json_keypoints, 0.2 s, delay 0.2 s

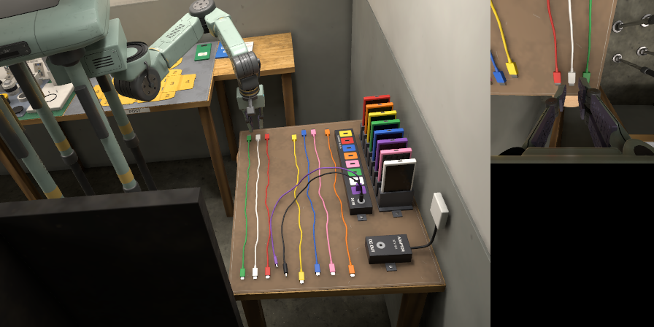R 566 -90 828, 3 14 -99, -97 24 0, 21. Base. Camera 403 -1226 1665, 7 75 -66, 97 -22 -15
{"arm": {"points": [562.1, -107.0, 946.4, 585.8, -95.3, 827.5, 546.1, -85.3, 827.7]}, "base": [0.0, 0.0, 0.000]}

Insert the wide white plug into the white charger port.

{"arm": {"points": [557.9, -124.5, 909.4, 582.3, -112.4, 790.8, 542.7, -101.9, 790.8]}, "base": [0.0, -0.2, 0.000]}
